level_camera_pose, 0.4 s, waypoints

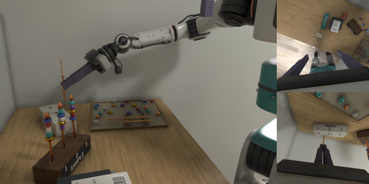R -258 281 913, -77 50 -40, 46 0 -89, 4. L 162 13 422, 0 100 0, -66 0 75, 128. Base. Camera 416, 0 32 95, 100 0 0
R435570478423550460546500411004 L540503356500600500434500575128 B500500500

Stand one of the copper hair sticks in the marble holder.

R422573479423550461545500411000
